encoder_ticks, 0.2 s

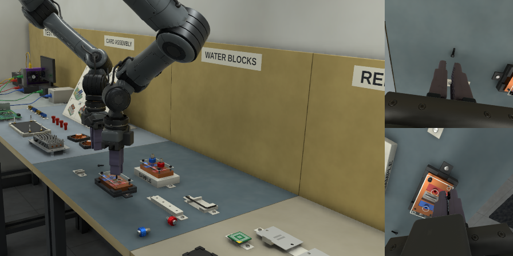R joints 50 16 -105 92 -63 -39 -148, 268 -39 77, -1 0 -100, -77 -64 1, 7. L joints 49 42 -98 96 -53 -32 -48, 328 215 73, 0 0 -100, -4 -100 0, 12. Torso joints 646. Base. Camera -278 -1084 505, 59 76 -25, 79 -61 3
2614,2230,852,3091,1328,1606,360,7,2601,2531,928,3135,1440,1679,1503,12,646,0,0,2048

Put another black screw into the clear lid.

2609,2228,848,3078,1342,1607,350,0,2601,2530,929,3136,1441,1679,1504,12,646,0,0,2048
